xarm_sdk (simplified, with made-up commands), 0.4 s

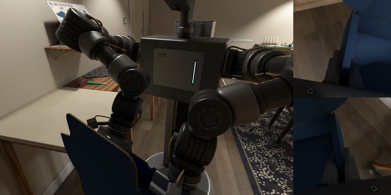R 563 -64 832, 55 -12 -82, -22 -98 0, 9. L 614 155 818, 47 -11 -88, -22 -97 0, 9. Base. Camera 816 220 1242, -80 -42 -43, -47 88 1
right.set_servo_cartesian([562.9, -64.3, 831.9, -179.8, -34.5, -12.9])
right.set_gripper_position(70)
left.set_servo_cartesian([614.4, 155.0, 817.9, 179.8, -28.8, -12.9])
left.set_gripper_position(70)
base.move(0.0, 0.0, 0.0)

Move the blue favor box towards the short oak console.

right.set_servo_cartesian([561.9, -64.7, 832.4, -179.5, -34.0, -12.9])
right.set_gripper_position(4)
left.set_servo_cartesian([613.8, 153.2, 818.8, 179.8, -29.3, -13.0])
left.set_gripper_position(0)
base.move(7.7, 0.5, 8.5)
